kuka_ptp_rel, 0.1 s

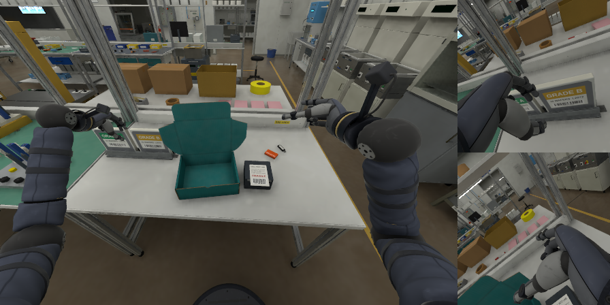R joints 36 38 -6 139 29 -90 108, 527 -216 388, 68 66 -32, 69 -72 0, 72, tips 15 -12 123, 15 105 124, 6 44 75, -10 40 66, -21 38 60. L joints 43 39 -4 88 38 -78 19, 666 412 227, 27 -17 -95, -94 -24 -23, 43, tips 15 -18 124, 24 -76 125, 6 -76 126, -10 -40 66, -21 -39 59. Torso joints 697. Base. Camera 133 -4 594, 73 -3 -68, -5 -100 0

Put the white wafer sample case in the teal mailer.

R: GRIP(71.6)
L: PTP_REL {A1 1.91, A2 0.14, A3 -2.07, A4 -2.98, A5 -0.81, A6 1.52, A7 -3.66}
L: GRIP(43.6)
